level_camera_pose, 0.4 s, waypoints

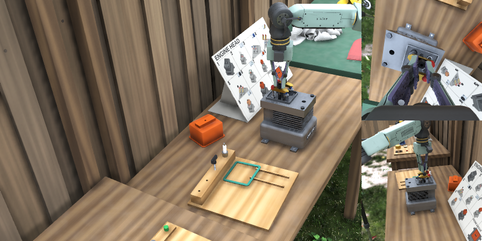R 258 849 1450, 0 100 0, -97 0 26, 14. Base. Camera 1088, -6 56 83, 99 11 0
R564712613500600500403500526014 B500500500

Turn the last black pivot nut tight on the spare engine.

R565712612500600500457500590000
